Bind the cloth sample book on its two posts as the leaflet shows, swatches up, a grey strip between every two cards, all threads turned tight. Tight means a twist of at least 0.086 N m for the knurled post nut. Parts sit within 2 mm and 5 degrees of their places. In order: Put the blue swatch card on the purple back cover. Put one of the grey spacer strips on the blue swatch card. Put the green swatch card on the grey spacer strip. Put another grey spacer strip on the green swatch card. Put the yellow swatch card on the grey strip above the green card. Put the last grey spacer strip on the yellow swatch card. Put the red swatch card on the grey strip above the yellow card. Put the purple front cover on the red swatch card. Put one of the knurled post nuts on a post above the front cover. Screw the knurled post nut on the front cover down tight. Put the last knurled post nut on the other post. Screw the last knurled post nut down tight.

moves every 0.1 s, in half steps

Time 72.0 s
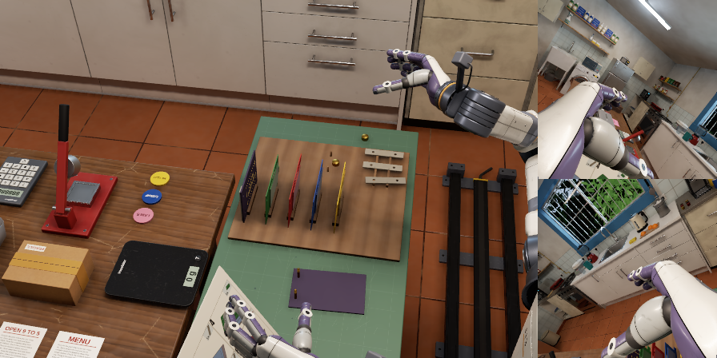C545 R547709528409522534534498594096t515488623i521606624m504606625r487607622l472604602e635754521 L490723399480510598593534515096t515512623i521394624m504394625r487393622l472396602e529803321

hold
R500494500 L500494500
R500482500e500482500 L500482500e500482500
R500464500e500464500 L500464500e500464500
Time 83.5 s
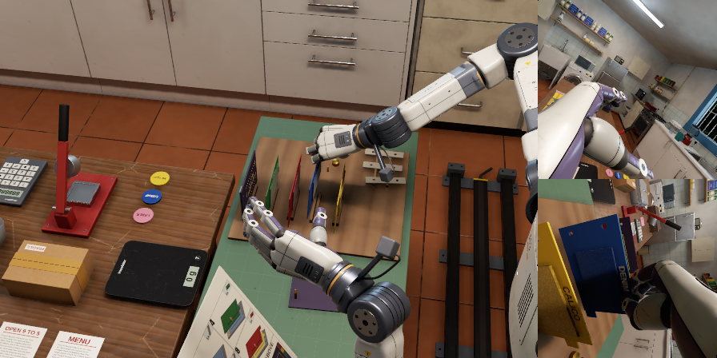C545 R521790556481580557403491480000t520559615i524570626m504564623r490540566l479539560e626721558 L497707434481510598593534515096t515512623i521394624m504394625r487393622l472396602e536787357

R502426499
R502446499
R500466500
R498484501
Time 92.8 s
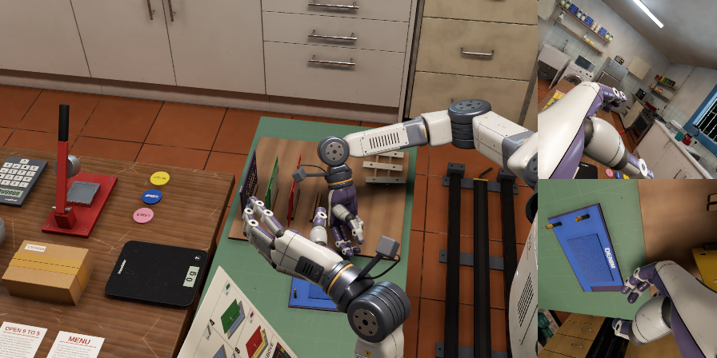C545 R536808501544522413476596512033t515525625i524576626m506569625r490540566l479539560e603763550 L497707434481510598593534515096t515512623i521394624m504394625r487393622l472396602e536787357

R503450517t500499500i500493500
R502466511
R500484504
hold
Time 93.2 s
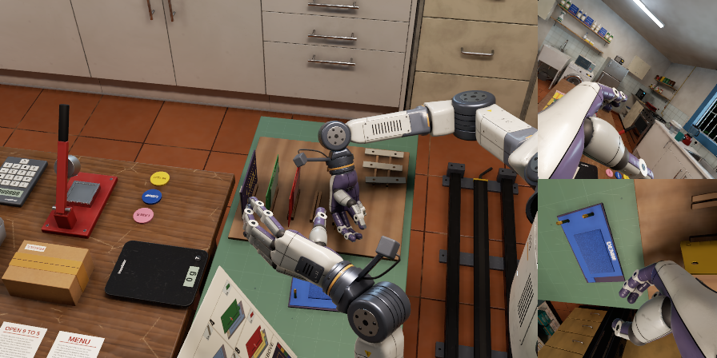C545 R536801504544522413476596512030t515524625i524570625m506569625r490540566l479539560e604759552 L497707434480510598593534515096t515512623i521394624m504394625r487393622l472396602e536787357

hold
hold
Rt500499500i500502500
Rt500492501i499511502m499493496
Rt500479502i496524502m499478478
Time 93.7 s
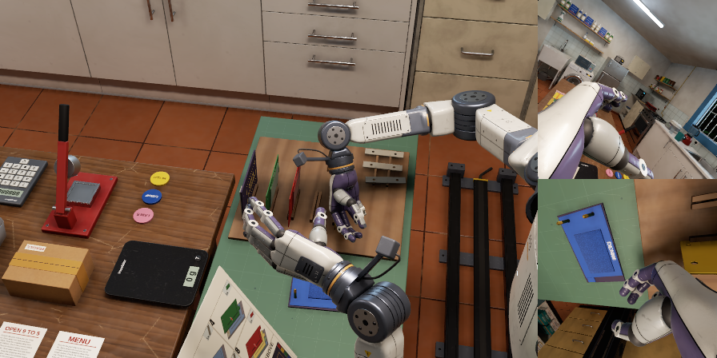C545 R536801504544522413476596512035t515520625i523576627m506565623r490540566l479539560e604759552 L497707434480510598593534515096t515512623i521394624m504394625r487393622l472396602e536787357

Rt500469500i493530499m499477463
Rt500472497i493525496m499485459
Rm500493474
Rm500498486
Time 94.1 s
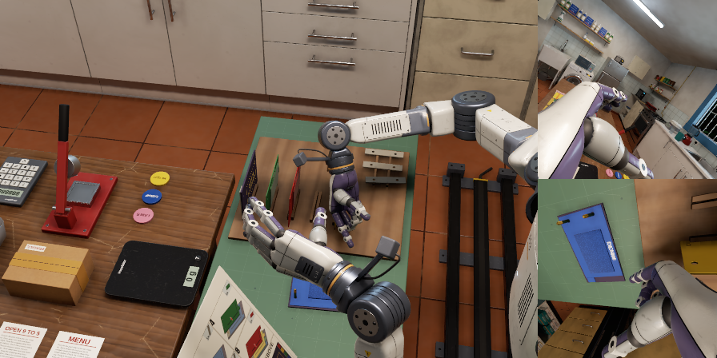C545 R536801504544522413476596512070t515490624i516605624m505544579r490540566l479539560e604759552 L497707434480510598593534515096t515512623i521394624m504394625r487393622l472396602e536787357

Rm501499494
Ri499500500
R502494503t500515501i499489501
R506480510t500517499m500500499
